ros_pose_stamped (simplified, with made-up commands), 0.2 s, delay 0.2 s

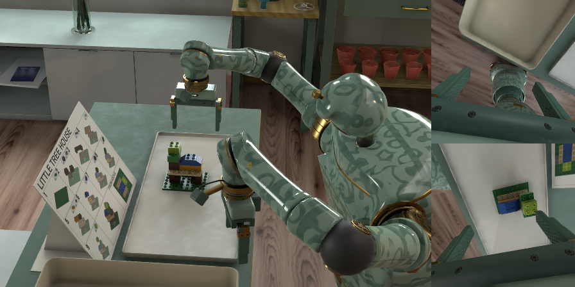R 454 -424 1001, 1 -1 -100, 96 -27 1, 110. L 462 163 1059, 0 0 -100, 0 -100 0, 110. Base. Camera 720 1307 2002, -16 -84 -52, -98 18 1
right_pose: {position: {x: 0.4541, y: -0.4243, z: 1.0011}, orientation: {x: 0.798, y: 0.603, z: 0.001, w: 0.004}}
right_gripper: {position: 0.1098}
left_pose: {position: {x: 0.4619, y: 0.1635, z: 1.0590}, orientation: {x: 1.000, y: 0.000, z: 0.000, w: 0.000}}
left_gripper: {position: 0.1100}
base: {forward: 0.0000, left: 0.0000, turn_left: 0.000}

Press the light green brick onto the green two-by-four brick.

right_pose: {position: {x: 0.4507, y: -0.4225, z: 1.0017}, orientation: {x: 0.798, y: 0.603, z: -0.001, w: 0.001}}
left_pose: {position: {x: 0.4623, y: 0.1636, z: 1.0588}, orientation: {x: 1.000, y: 0.000, z: 0.000, w: 0.000}}
base: {forward: -0.0001, left: 0.0001, turn_left: 0.000}
